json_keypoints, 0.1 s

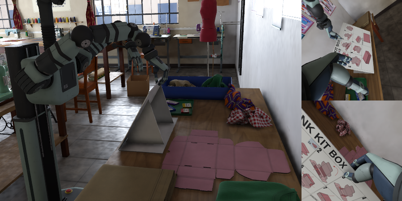R 590 -2 251, -17 -1 -99, 98 2 -17, 2, tips 13 29 105, 18 43 106, 3 43 106, -11 43 103. L 393 238 262, 0 0 -100, -65 76 0, 81, tips 13 10 103, 18 -89 104, 3 -89 105, -11 -90 102. Base. Camera 894 -1300 577, -25 92 -29, 97 25 -4
{"right": {"points": [610.7, -0.6, 369.2, 579.4, -1.8, 252.9, 600.8, -1.5, 249.2], "thumb": [12.8, 28.9, 104.8], "index": [17.8, 43.2, 105.5], "middle": [3.5, 43.3, 105.7], "ring": [-10.6, 43.4, 103.1]}, "left": {"points": [393.9, 237.9, 382.1, 360.6, 275.8, 262.2, 426.2, 199.6, 262.1], "thumb": [12.6, 10.3, 103.3], "index": [17.7, -89.0, 104.3], "middle": [3.4, -89.5, 105.3], "ring": [-10.5, -90.1, 102.1]}, "base": [0.0, 0.0, 0.000]}

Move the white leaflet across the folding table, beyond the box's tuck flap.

{"right": {"points": [611.8, -0.6, 376.7, 581.5, -1.9, 260.2, 601.2, -1.6, 256.8], "thumb": [15.8, 51.9, 94.8], "index": [15.8, 29.2, 99.5], "middle": [3.5, 37.3, 101.7], "ring": [-9.6, 38.4, 101.1]}, "left": {"points": [393.4, 238.2, 382.3, 360.1, 276.0, 262.3, 425.8, 199.7, 262.3]}, "base": [0.0, 0.1, 0.000]}
